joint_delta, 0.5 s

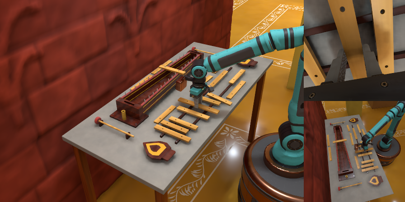R joints 7 -3 120 0 63 23, 584 -62 803, 0 0 -100, 50 86 0, 29. Base. Camera 643 1367 1800, 11 -82 -56, -99 -10 -5

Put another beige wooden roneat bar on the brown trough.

R487550354500597513471 B500500500
